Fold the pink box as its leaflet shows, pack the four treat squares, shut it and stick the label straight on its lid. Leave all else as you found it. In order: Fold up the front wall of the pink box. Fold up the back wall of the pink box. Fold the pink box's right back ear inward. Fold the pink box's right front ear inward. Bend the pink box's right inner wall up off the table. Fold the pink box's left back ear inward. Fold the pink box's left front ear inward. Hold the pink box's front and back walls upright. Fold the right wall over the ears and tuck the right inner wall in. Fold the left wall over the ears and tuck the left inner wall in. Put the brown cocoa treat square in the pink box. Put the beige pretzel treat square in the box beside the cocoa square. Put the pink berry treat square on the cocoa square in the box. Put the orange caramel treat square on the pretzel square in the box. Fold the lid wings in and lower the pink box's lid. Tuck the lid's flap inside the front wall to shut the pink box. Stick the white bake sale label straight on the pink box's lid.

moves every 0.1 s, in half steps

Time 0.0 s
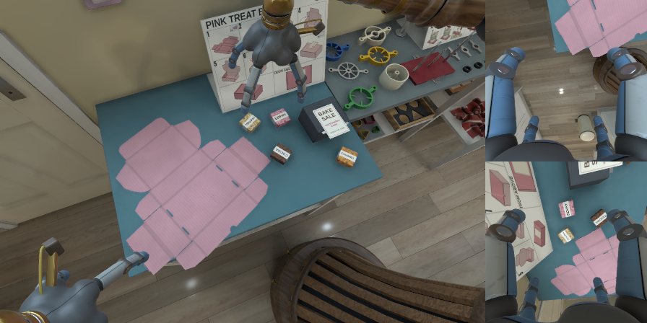C567 R520633368500600500447500415195t500390679i609500679m500609679r391500679e623570351 L437633231500600500553500585196t500610679i610500679m500390679r390500679e528596191

R501498497 L501498497i499500500m500501500r501500500
R501496497t500506500i494500500m500494500r506500500 Lt500494500i494500500m500506500r506500500
R501492497t500512500i489500500m500489500r511500500 L501494497t500488500i489500500m500512500r512500500
Rt500511500i489500500m500489500r511500500 Lt500489500i489500500m500511500r511500500
Rt500508500i489500500m500489500r511500500 Lt500492500i489500500m500511500r511500500
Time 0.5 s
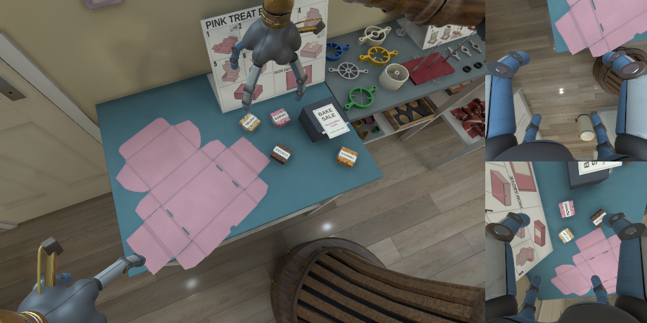C567 R520632368500600500447500415178t500401679i599500679m500599679r401500679e623569351 L437632232500600500553500585178t500599679i599500679m500402679r402500679e527596191

Rt500505500i489500500m500489500r511500500 Lt500494500i489500500m500511500r511500500
Rt500505500i489500500m500489500r511500500 Lt500495500i489500500m500511500r511500500
Rt500506500i489500500m500489500r511500500 Lt500494500i489500500m500511500r511500500
Rt500507500i489500500m500489500r511500500 Lt500493500i489500500m500511500r511500500
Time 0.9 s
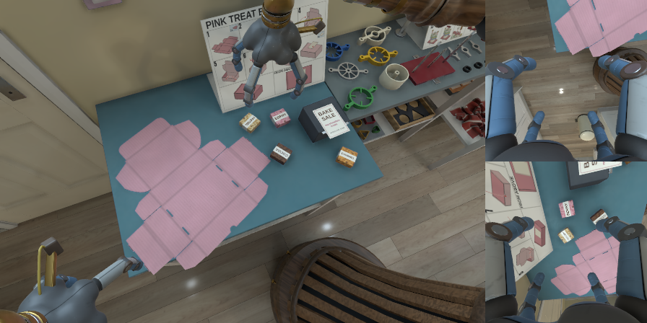C567 R520632368500600500447500415157t500409679i585500679m500585679r415500679e623569351 L437633231500600500553500585157t500591679i585500679m500415679r415500679e527596191

Rt500508500i489500500m500489500r511500500 Lt500492500i489500500m500511500r511500500
R502496495t500508500i489500500m500489500r511500500 L502498495t500491500i489500500m500511500r511500500
R502494495t500509500i489500500m500489500r511500500 Lt500491500i488500500m500512500r512500500
Rt500509500i488500500m500488500r512500500 L502498495t500491500i488500500m500512500r512500500
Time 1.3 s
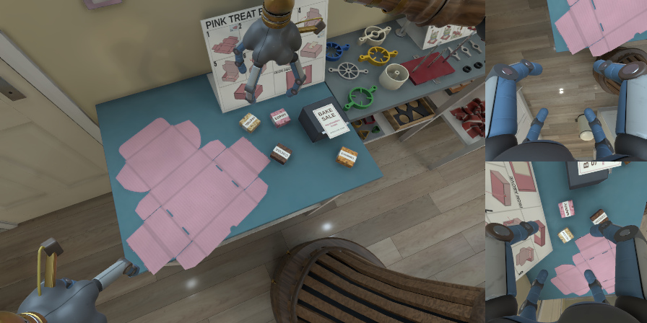C567 R520632368500600500447500415133t500419679i572500679m500572679r428500679e623569351 L437632231500600500553500585132t500580679i572500679m500429679r429500679e527596191

Rt500509500i488500500m500488500r512500500 Lt500491500i488500500m500512500r512500500
Rt500509500i488500500m500488500r512500500 Lt500491500i488500500m500512500r512500500
Rt500511500i488500500m500488500r512500500 Lt500489500i488500500m500512500r512500500
Rt500512500i487500500m500487500r513500500 Lt500488500i487500500m500513500r512500500
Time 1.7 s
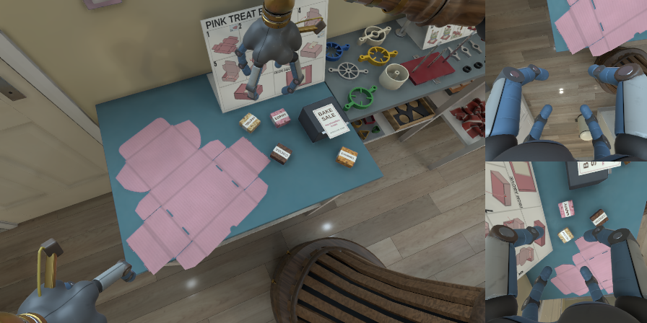C567 R520632368500600500447500415106t500432679i557500679m500557679r443500679e623569352 L437632231500600500553500585105t500568679i557500679m500443679r443500679e528596191

Rt500512500i487500500m500487500r513500500 Lt500488500i487500500m500513500r513500500
Rt500513500i487500500m500487500r513500500 Lt500487500i487500500m500513500r513500500
Rt500513499i487500499m500487499r513500499 Lt500487500i487500500m500513500r513500500
Rt500513499i487500499m500487499r513500499 Lt500487500i487500500m500513500r513500500
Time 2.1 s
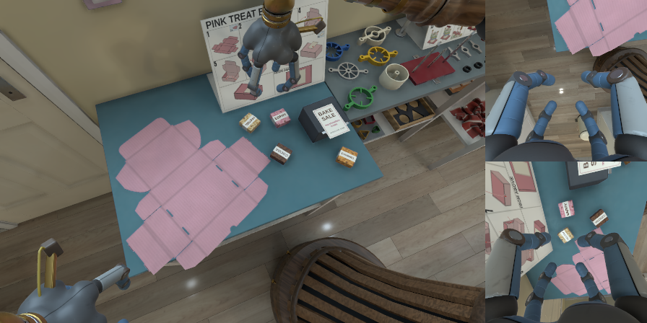C567 R520632368500600500447500415073t500449679i541500679m500541679r459500679e623569352 L437632231500600500553500585072t500551679i541500679m500459679r459500679e528596191

Rt500513500i487500500m500487500r513500500 Lt500487499i487500499m500513499r513500499
Rt500512500i488500500m500488500r512500500 Lt500487499i486500499m500514499r513500499
Rt500512500i488500500m500488500r512500500 Lt500488500i487500500m500513500r513500500
Rt500512500i487500500m500487500r513500500 Lt500489500i488500500m500512500r512500500 B501501499
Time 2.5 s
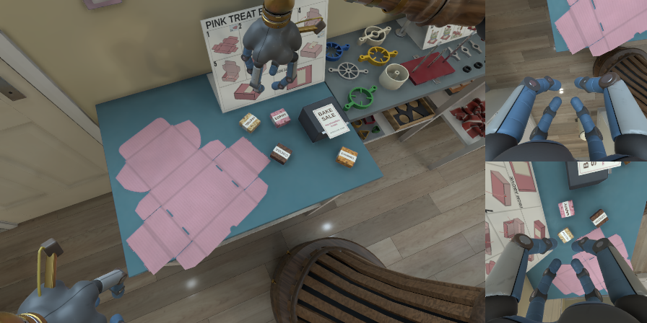C567 R520632368500600500447500415042t500465679i527500679m500527679r473500679e623569352 L437632231500600500553500585040t500534679i525500679m500475679r474500679e528596191

Rt500512500i494500500m500494500r506500500 Lt500488500i494500500m500506500r506500500 B505507493
Rt500512500i494500499m500494499r506500499 Lt500488500i495500499m500505499r505500499 B513519483
Rt500505500 Lt500496500i497500499m500503499 B522531473
Rt500507495i484500492m500484492r516500492 Lt500494496i485500493m500515493r516500493 B529540465
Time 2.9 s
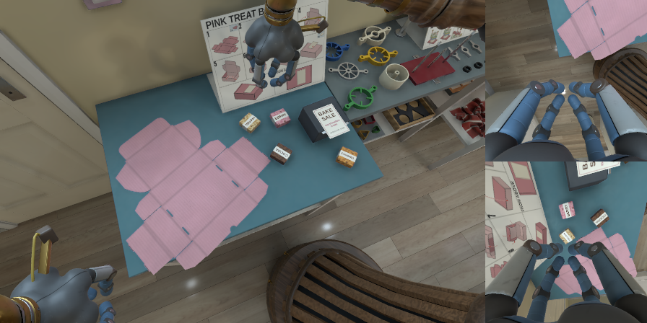C567 R521632370500600500443499418020t500478679i518500679m500518679r482500679e621569348 L432632237500600500557501582019t500521679i518500679m500483679r482500679e518596192

Rt500503500i499500500m500499500r501500500 Lt500497500i499500500m500501500r501500500 B533545460
Rt500503499i497500498m500497498r503500498 Lt500496499i496500498m500504498r504500498 B535547458
Rt500510495i487501491m500486491r513501491 Lt500489495i486499491m500514491r514499491 B534546459
Rt500500501i503500502m500503502r497500502 Lt500500501i504500502m500496502r497500502 B530540463
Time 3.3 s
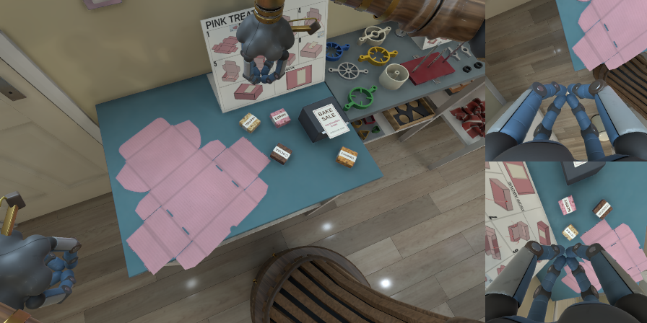C567 R516632372500600500433500426007t500485676i511499675m500511675r489499675e615569338 L411633251501600500567500574006t500515676i510501675m500489676r489501675e494596196

R508498499t500501500i498501500m500498499r502501500 Lt500500501i499499500m500502500r501499500 B523531470
Rt500498501i502501501m500502501r498501501 Lt500502501i501499501m500499501r499499501 B515520481
Rt500499502i504501502m500504502r496501502 Lt500501501i504499502m500496502r496499502 B506509492
Rt500502499i496500498m500496498r504500498
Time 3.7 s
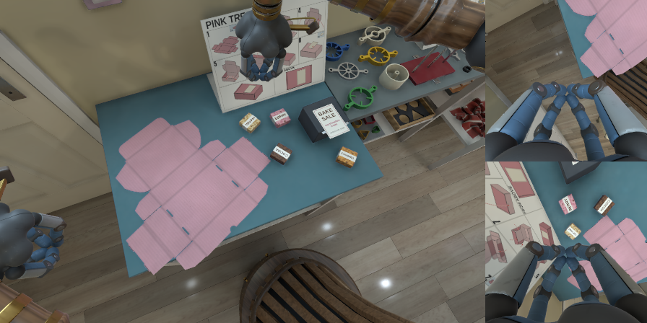C567 R515632374500600500429500430011t500483677i513500677m500514677r487500677e613570334 L403633260501600500571500570011t500516678i513500677m500486678r487500677e483596200

Rt500509496i487500493m500486493r513500493 Lm500497501
Rt500499501i503500502m500503502r497500502
hold
hold
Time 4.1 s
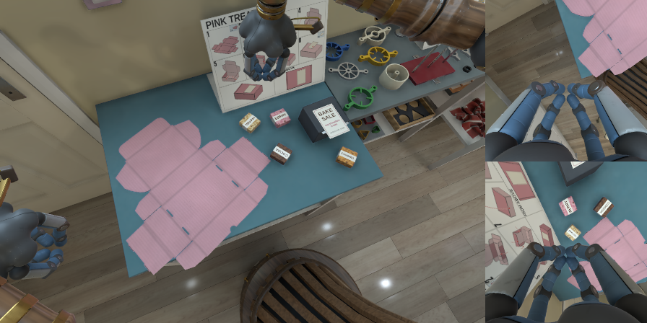C567 R517632374500600500429500430011t500484678i514500678m500515678r486500678e613569334 L405632260500600500571500570014t500517679i516500679m500484679r484500679e483596200

hold
hold
Ri501500500r499500500
hold
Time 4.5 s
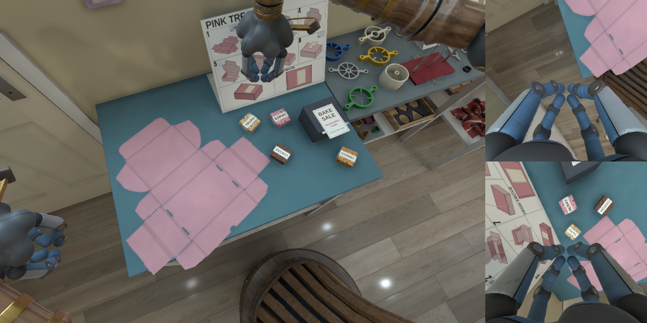C567 R516632374500600500429500430014t500483679i516500679m500517679r484500679e613569334 L404632260500600500571500570014t500517679i516500679m500484679r484500679e483596200

R501498497
R492498490500498500500 L513500499501506504500
R480500482500494500500 L527500503501514508500
R464500467500488500500 L551500504499526515500
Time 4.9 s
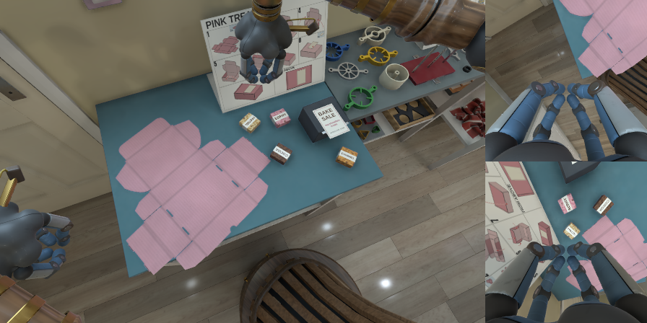C567 R514632372500600500430500429014t500483679i517500679m500517679r483500679e611569334 L407632260497600500575502566014t500517679i516500679m500484679r484500679e486597198

R447500452500482500500 L575500505499538520500
R434500440502478499500 L591502508501546523500
R427500434502476499500 L594502509501548525500
R424502431501474502500 L594502511501548525500
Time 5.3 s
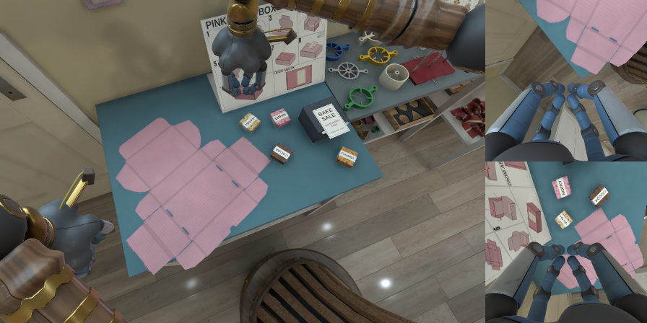C567 R501633361501600500442500419014t500483679i517500679m500517679r483500679e601569334 L424633262480598504590517539014t500517679i516500679m500484679r484500679e501604186

R422502432501474502500e435488504 L594502511501548525500
R422502432500474500500e431484503 L594502511501548525500
R422502432500474500500e428484498 L595504508501546525500
R422502432499476503500e428486491 L595504508501546525500
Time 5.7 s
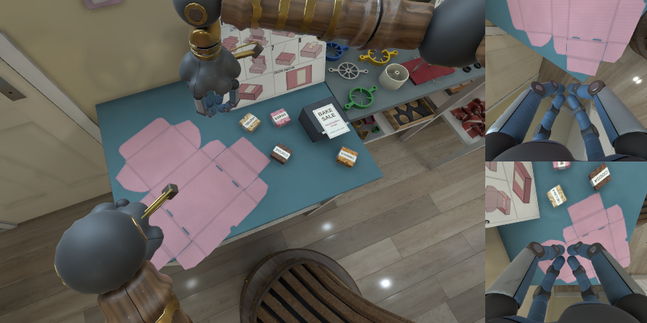C567 R483634347501600500459501409014t500483679i517500679m500517679r483500679e586566335 L444633265465592515594535506014t500517679i516500679m500484679r484500679e517608171

R425502433499476503500 L597504507501548525500
R425500433501474502500 L597504507501548525500
R425500433501474502500 L597504505503548525500
R423502433501476502500 L597502505503548525500
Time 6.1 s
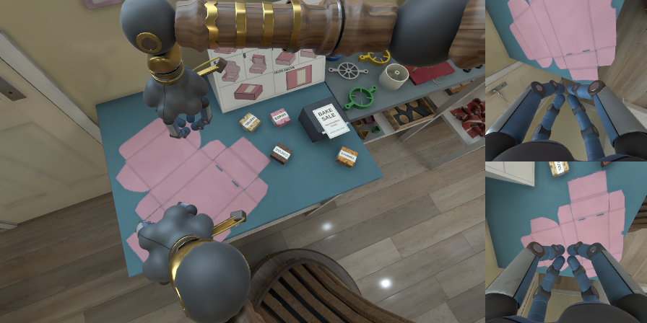C567 R466634332501600500478500403014t500483679i517500679m500517679r483500679e570563332 L465634268456585530581552474014t500517679i516500679m500484679r484500679e530607153

R425504433501476502500 L597502505501548525500
R430502437501476502500 L595504506501546525500
R439500447501478502500e434476479 L588504506502544523500
R454500460501484502500 L570504503503534518500
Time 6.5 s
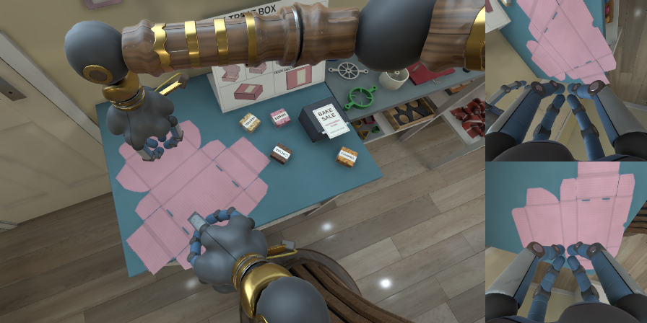C567 R451635319501600500495500400014t500483679i517500679m500517679r483500679e554559326 L485634270454576547557565450014t500517679i516500679m500484679r484500679e535603137

R473498474501492502500 L546502502502522512500
R489498489499496503500 L524500501
L509500501500504500500
hold
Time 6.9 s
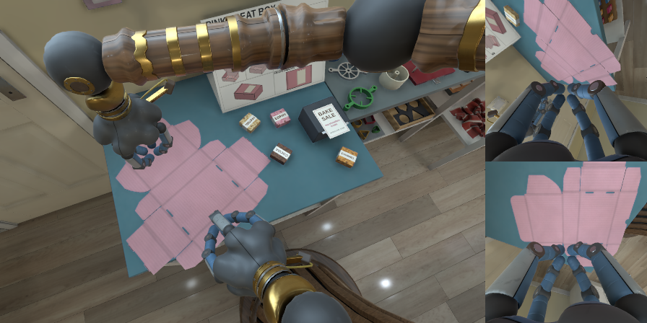C567 R447635316500600500500500400014t500483679i517500679m500517679r483500679e550557325 L492634270456573552548568445014t500517679i516500679m500484679r484500679e536602132

L502498499500500500500
L501498497
L501500497
R501504497e495502498 L501506497e495508504
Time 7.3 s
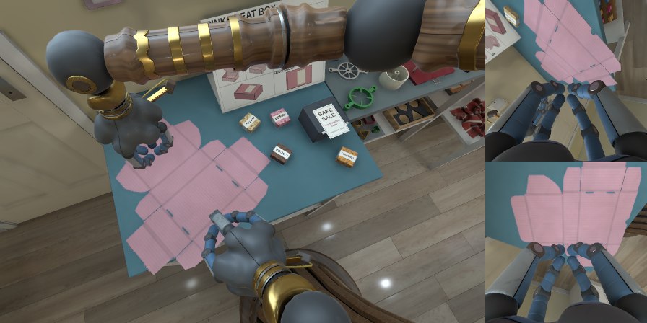C567 R447635316500600500500500400014t500483679i517500679m500517679r483500679e551558325 L492634270456573552548568445014t500517679i516500679m500484679r484500679e536602132

R501514497e493514498 L502516499e495520504
R502528499e495528498 L502528499e498532505
R502540499e497538497 L500538500e500540504
R502548499e496542495 L502548499e499542503
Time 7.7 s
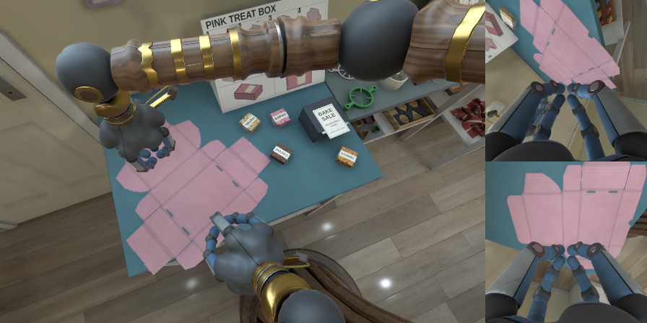C567 R447642316500600500500500400014t500483679i517500679m500517679r483500679e551563325 L491640270456573552548568445014t500517679i516500679m500484679r484500679e536608132

R501546497e496542495 L502548499e499542503
R501540497e497540497 L501542497e499542503
R502538499e496538500 L501538497e499542503
R502538499e496538500 L501540497e499542503
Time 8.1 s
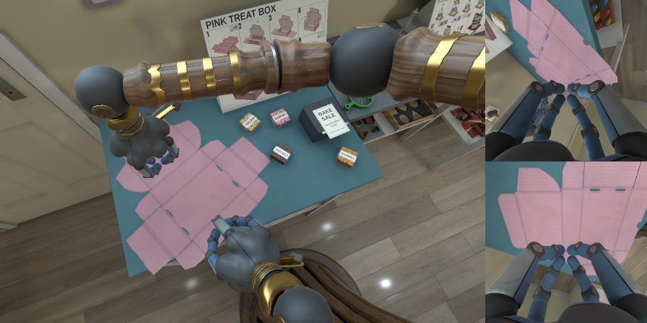C567 R447652316500600500500500400014t500483679i517500679m500517679r483500679e550572324 L491650270456573552548568445014t500517679i516500679m500484679r484500679e536617132

R502538499e497540497 L502540499e500542504
R502538499e497540497 L502540499e500542504
R502538499e496538500 L502538499e500542504
R502538499e496538500 L502538499e499542503
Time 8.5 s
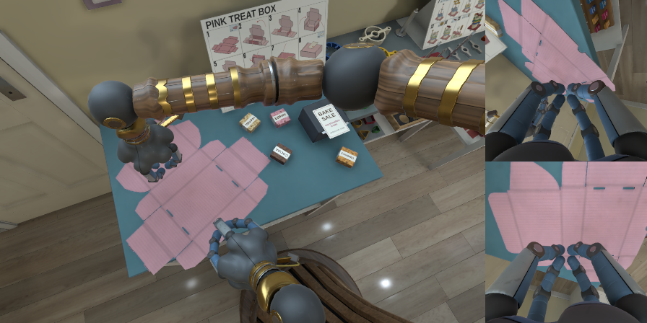C567 R447661316500600500500500400014t500483679i517500679m500517679r483500679e550581324 L491660270456573552548568445014t500517679i516500679m500484679r484500679e536625132

R504536499e496538500 L502536499e497542503
R503536497e496538500 L502536499e498542505
R501538497e495540498 L501538497e500542504
R502538499e495540498 L501540497e499542503
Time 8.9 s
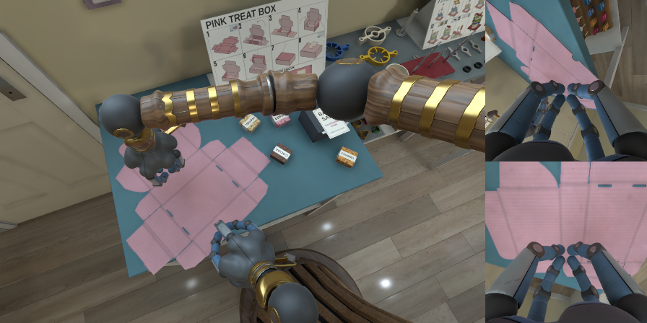C567 R447669316500600500500500400014t500483679i517500679m500517679r483500679e551590324 L491668270456573552548568445014t500517679i516500679m500484679r484500679e536634132

R502532499e496538500 L502532499e498542505
R502520499e496530501 L502520499e498538507
L502508499
hold
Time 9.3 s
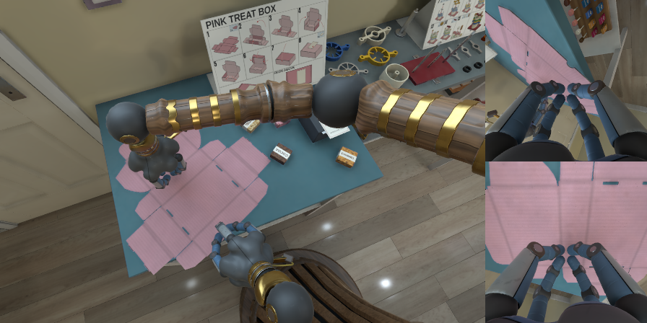C567 R447674316500600500500500400014t500483679i517500679m500517679r483500679e551597325 L491673270456573552548568445014t500517679i516500679m500484679r484500679e535641132

hold
hold
hold
R501508497
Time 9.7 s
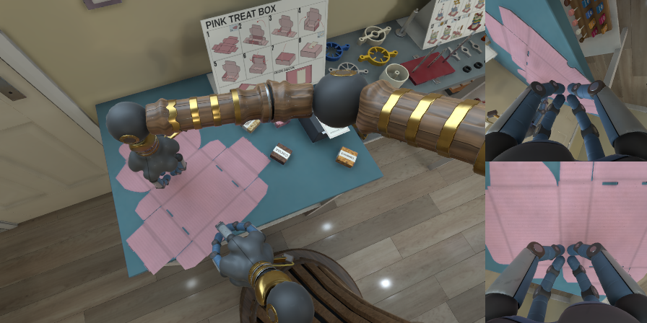C567 R447674316500600500500500400014t500483679i517500679m500517679r483500679e551596325 L492673270456573552548568445014t500517679i516500679m500484679r484500679e535641132

R499518498
R499532498
R499540498502500499500
R499538498
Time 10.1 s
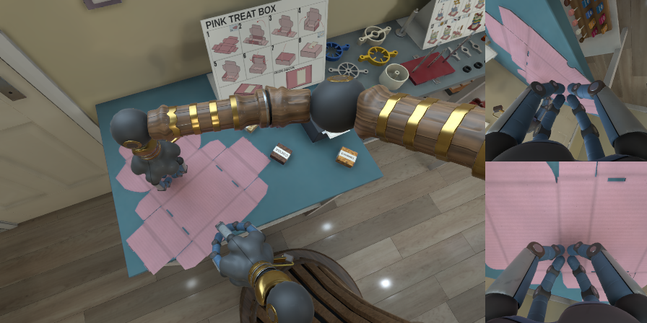C567 R446681316500600500500500400014t500483679i517500679m500517679r483500679e550598322 L492673270456573552548568445014t500517679i516500679m500484679r484500679e535641132

R499528498500502500500
R501522497
R502516499500500500500
R499518503 L498508501
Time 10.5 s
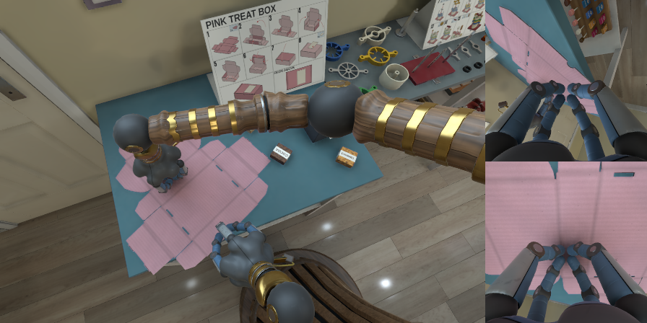C567 R446684316500600500499500400013t500483679i517500679m500516679r484500678e549599321 L492673270455573552548568445014t500517679i516500679m500484679r484500679e535641132

R491518510 L494518502
R483518517t500500501 L490530506
R481518518r499500501 L488538507
R485518517 L490532506
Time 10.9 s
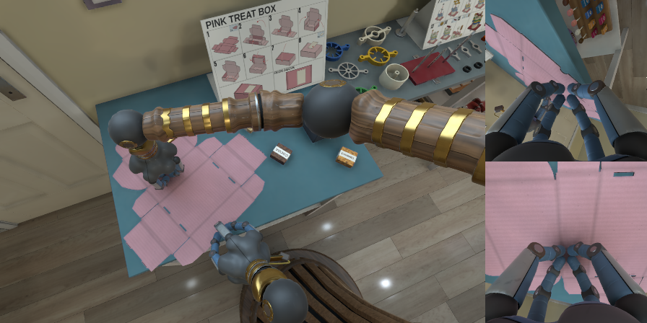C567 R442684319500600500499500400011t500485678i516501678m501516678r484501678e545597319 L490679271455573552548568445014t500517679i516500679m500484679r484500679e535641133

R488518513t500496501i502499501m499503501r497499501 L494520502
R496522506i503499501r496498501 L498508501
R504528499t500495502m499504502r496498502 L500502500
Rt500495502i504499502m499505502r495498502
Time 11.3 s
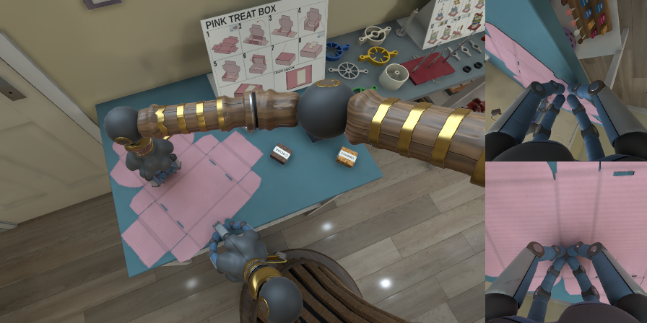C567 R440685321500600500499500400011t500484677i516500678m500516677r484501677e542596319 L489682272455573552548568445014t500517679i516500679m500484679r484500679e535641133

Rt500494503
Rm498506503r495498503
Rt500493503i505499503r494497503
Rm498507503
Rt500492504m498508504r493497504
Ri506500504
Rm499509504 L501500502
Rt500491505i507500504r492497505
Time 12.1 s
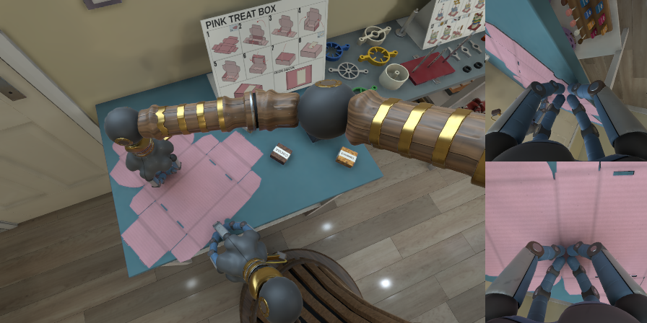C567 R440685320500600500499500400013t500484677i516500678m500516677r484500678e542596319 L489682272456573552548568445014t500517679i516500679m500484679r484500679e535641133

R506528500m499509505
Ri508500504m499509505r491497505
Rt500490505m499509505
Ri509500505m499510505r490497505 L498502505
R506528500t500489505r489497505 L496506512500498500500
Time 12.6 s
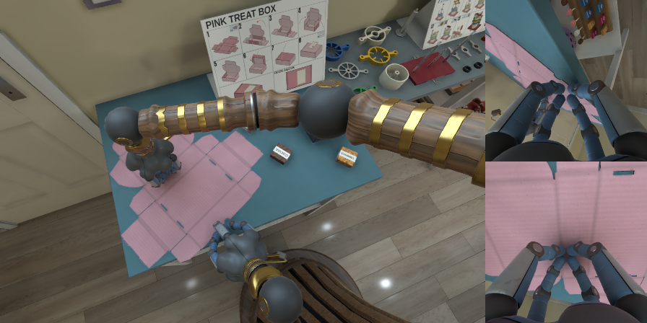C567 R440684320500600500499500400013t500484678i516500678m500517678r484500678e543596319 L489682272455573552548568445014t500517679i516500679m500484679r484500679e535642134

Rm499511505 L494508517500496500500
Ri510500505r488497505 L490506519500496500500
Rt500488505m499511505 L488504518
Ri511500505m499512505r488497505 L488504513
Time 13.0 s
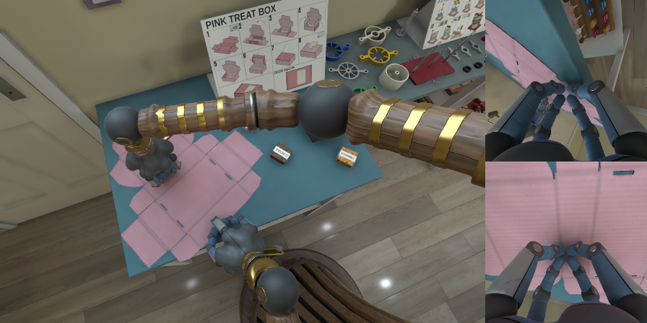C567 R440684321500600500499500400015t500482678i517499678m499517678r483499678e542595319 L487683276454573551549568446013t500516678i516500679m500484679r484500679e534643138

Rt500489505 L489500511
R509528495i511503505m500511505r489499505 Lt500501501
Rr489500505 L492496507t500500501
Rr490501505 L493490505
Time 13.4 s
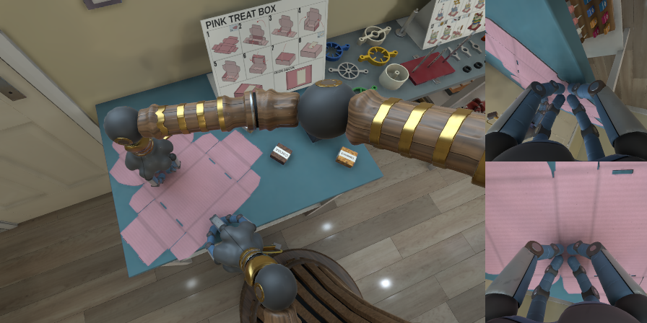C567 R440684321500600501499501400019t500480679i518498679m499519679r481497679e542595319 L486683277455574550549568445015t500518679i516500679m500484679r484500679e533643140

Rt500492504i511504504r490502504 L495484504504500505500
Rm501510504 L496480501510500509500t500496499
Ri511504504r490503504 L498478501517500517500t500494498
Rt500492504i510504504r491503504 L499478498524498523500t500492497
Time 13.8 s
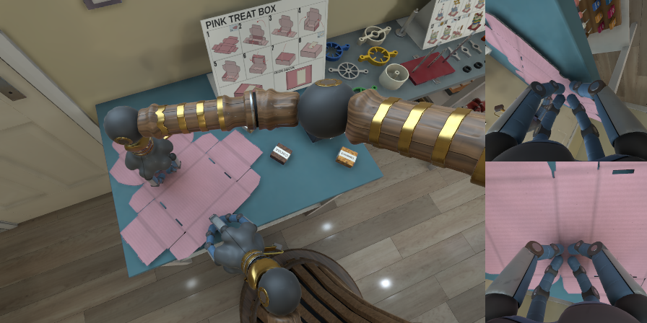C567 R440684321499600501499501400019t500480679i519499679m499519679r480497679e542595319 L486679277451568554545573449020t500522682i516500679m500484679r484500679e535642136

Rt500493504r491504504 L497478499530500527500t500491496
Ri508503504m502509505 L498476501533500530500t500491495
Rt500494503m502508504r493505503 L497476503533500530500t500492496
Rt500495502r495505503 L495474504527502526500t500494497
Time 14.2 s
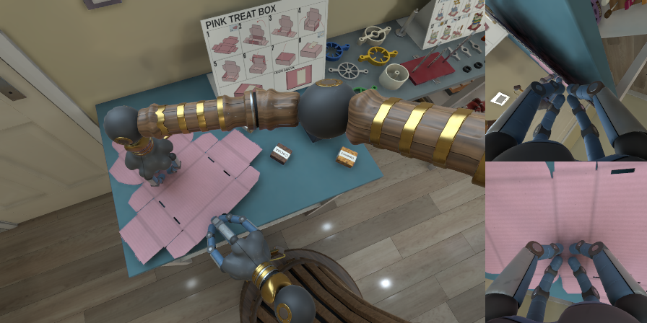C567 R440684321499600501499501400022t500479681i521501680m499520680r478498680e542595319 L487673276439544566530590467010t500513677i516500679m500484679r484500679e539639127

Rt500496501i506501502m503507503r496505502 L492472507519502516500t500498499
Rt500497501i505501502r496506502 L489466511t500501500
Rt500498501r497506502 L488460513t500503502
Ri504501502m503506503r498506502 L485456517t500504503
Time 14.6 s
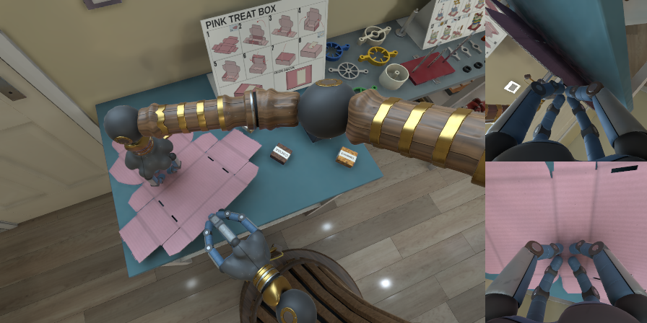C567 R440684321499600501499501400022t500479680i521501680m499520680r478498680e542595319 L485666278437535569524594474008t500511676i516500679m500484679r484500679e540638126

Rt500499501i503501503r498507502 L481454518t500505503
Ri502501502r499507501 L478452521t500506504
Rt500500501m504505502 L475452523501500502500t500507504
R510532492t500501500i502500501r500507500 L470450527t500508504
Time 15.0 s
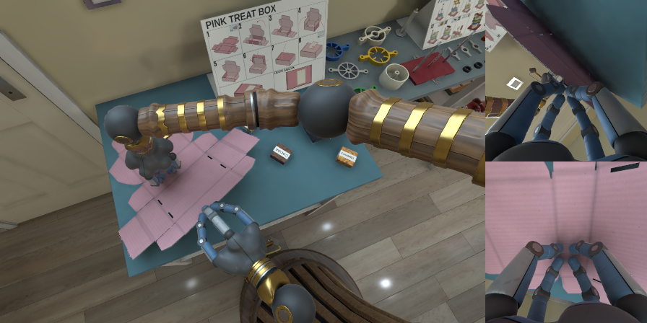C567 R440684321499600501499501400021t500479681i521501680m499520680r479502680e542595319 L482656281437535569523594474009t500512677i516500679m500484679r484500679e538640130

Rt500501499i502500501m504504502 L465450533t500509504
Rt500501499i501500501r500503500 L462452536t500510504
Ri501500501m504503502r500501500 L458452540t500510505
Rt500501499r501501500 L451454545t500511506
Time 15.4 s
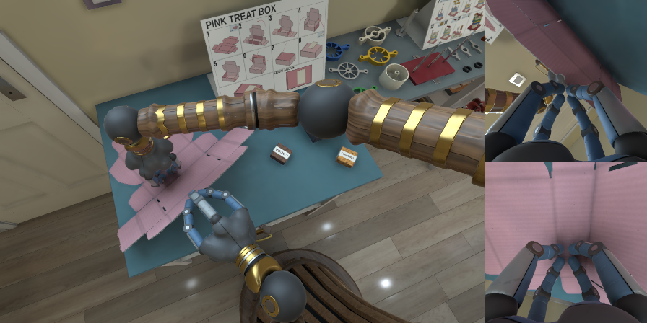C567 R440684321500600501499501400019t500480680i520500679m499519679r480503680e542595319 L474645288437534569523594475010t500513677i516500679m500484679r484500679e534643139

Rt500501499i501501501r501500500 L448460548t500511506
Rt500502499 L444466550t500512506
Rt500501500i501502501m504504502r501499500 L446474549t500513506
Ri500502501m504504502 L449482546
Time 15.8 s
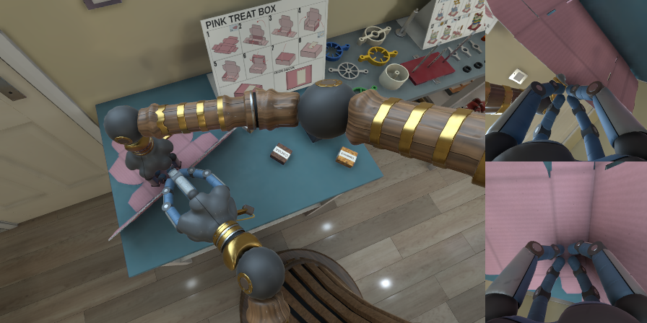C567 R440684321500600500499500400017t500482679i520499679m500519679r480503679e542595319 L464636299437534569523594475010t500513677i516500679m500484679r484500679e528646153

Rr501498500 L457490538t500514507
L470498527t500515507
Ri500503501 L482504514t500515507
Rr501498500 L491506505t500516507
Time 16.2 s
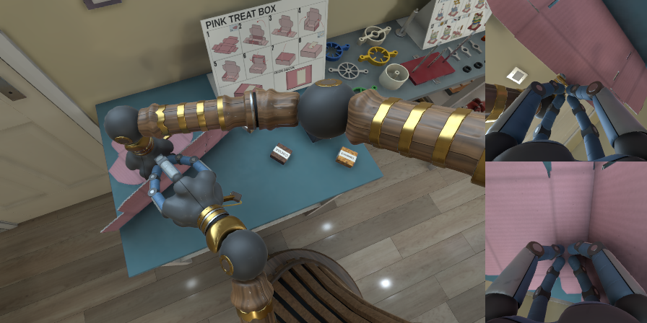C567 R440684321500600500499500400016t500482679i519499679m501518679r481502679e542595319 L458634305437534570523594475011t500514677i516500679m500484679r484500679e525647161

Rt500499500m502505502r501497500 Lt500517507
Ri500504501 Lt500517507
Rr500497501 Lt500517507
Rt500499501i501504502 L502512495t500518507
L515514483
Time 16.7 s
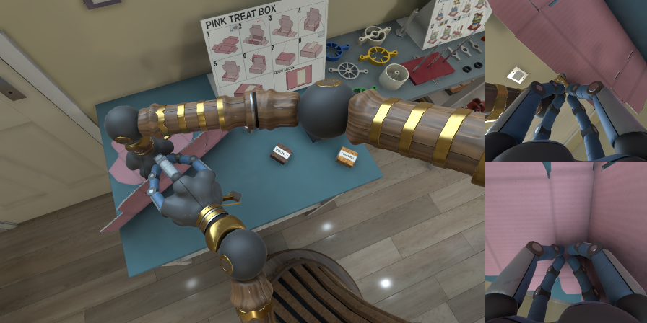C567 R440684321500600500499500400016t500482678i518499679m500518678r483500678e542595319 L458633304437533570522594475012t500515678i516500679m500484679r484500679e525647161

Ri501505502r498498501 L529520469
Rt500498501m502504503 L543528456t500518507
L553538447t500518507e524492429
Ri502505502m503504503r497498501 L557546443
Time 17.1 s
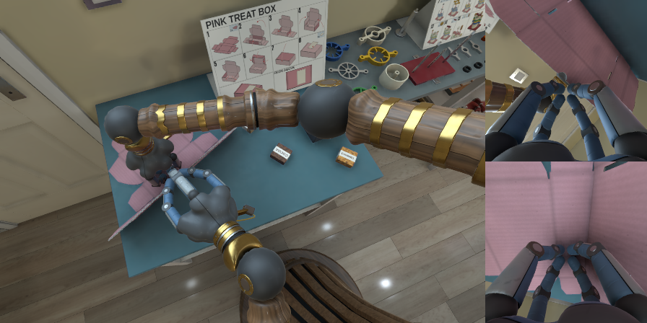C567 R441684321501600500499500400016t500482679i517499679m500518679r483500678e542595319 L467637295437534570523594475014t500517679i516500679m500484679r484500679e529646149

L556554444
Rt500498501i504504502 L553558447t500515506
Rr497499502 L548558453t500512505
Ri505503502 L545556457t500508504
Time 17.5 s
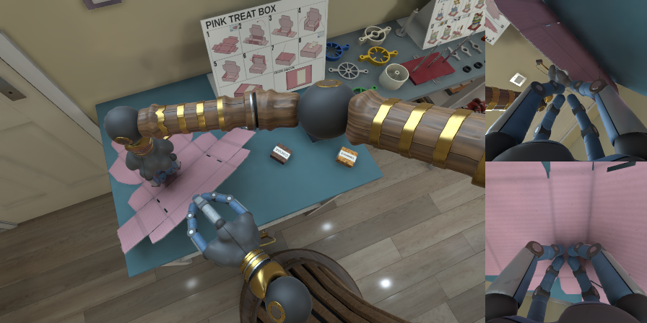C567 R440684321500600500499500400016t500482679i516501678m500518678r483499678e542595319 L479648284437534569523594475023t500526682i516500679m500484679r484500679e535642133

L544554457499500498500t500504502
Ri506502503r496500502 L545556457496500495500t500495498
Rm503506504 L544562459490500491500t500488495
Rt500498502 L536572467487500488500t500489495
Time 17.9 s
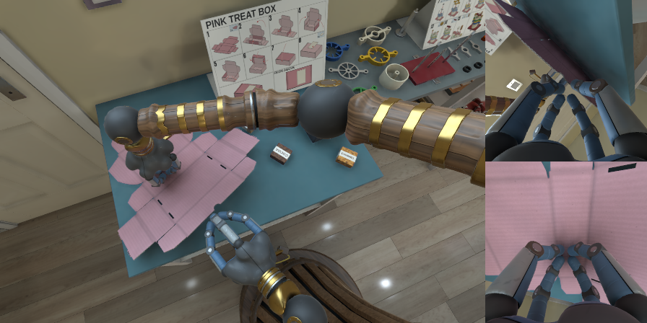C567 R440684321500600500499500400016t500482678i517501678m500518678r483499678e542596319 L489660275438539568526592471021t500524682i516500679m500484679r484500679e540637123

Ri506502503m502506504 L525580475483500485500t500493497
Rr495501502 L516586485480500482500
Ri507501502 L497576503483500483500
Rm502507503 L475554525487502488500
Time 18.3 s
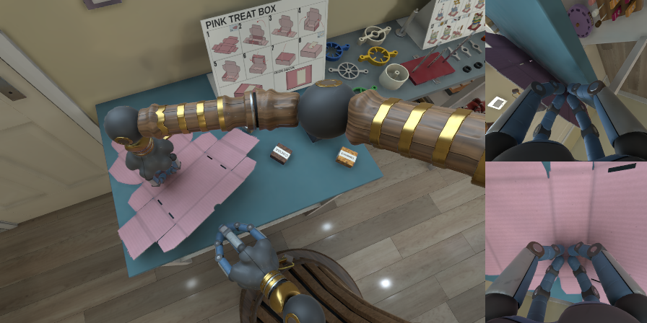C567 R440684321500600500499500400016t500482679i517502679m500518679r482499679e542596319 L492678271443554562536584461014t500517679i516500679m500484679r484500679e540638124

R507524495r496501502 L467530532491502493500
R509512495i506500502 L473514525494500496500
R513490490i505499503r496501502 L485504512
R519462484t500497501e519494521 L495500504499500498500
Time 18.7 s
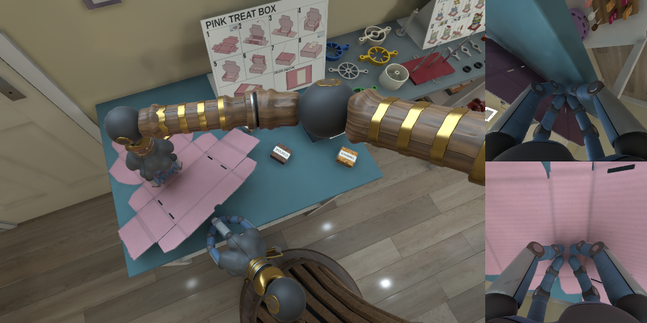C567 R441684320501600500499500400021t500481680i522502680m501521680r480500680e544596320 L486683277445559560539581456013t500516678i516500679m500484679r484500679e537641131

R533450468t500500499i499498500m500502501r500501500
R554468447t500501499i495499498m498496498r503500499
R560502440
R548526453t500501500m499496498
